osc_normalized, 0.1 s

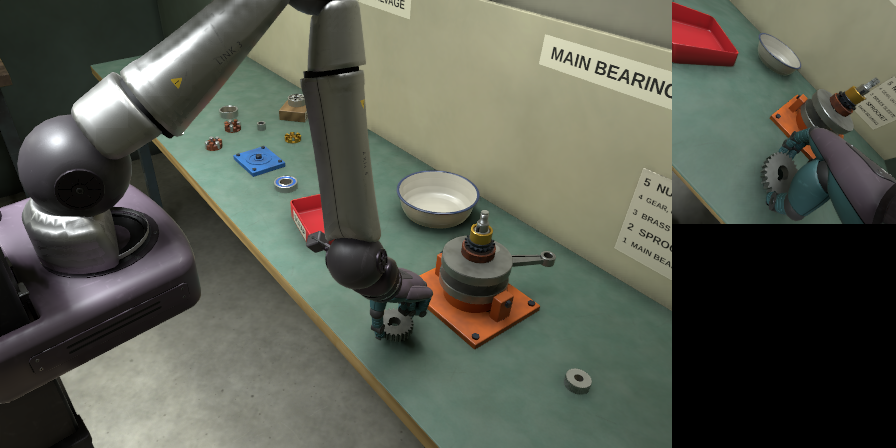R 421 -173 34, 0 0 -100, 99 10 0, 53, tips 15 14 124, 24 81 125, 6 83 125, -10 42 56, -22 41 52. Base. Camera -71 -602 692, 53 62 -58, 75 -66 -1

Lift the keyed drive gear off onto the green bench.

[-0.001, 0.000, -0.017, 0.000, 0.000, 0.000, 0.19, -0.008, -0.090, 0.029, 0.006, 0.044, 0.007, 0.000, 0.051, 0.015, 0.000, 0.000, 0.000, 0.000, 0.000, 0.000, 0.000, 0.000, 0.000]
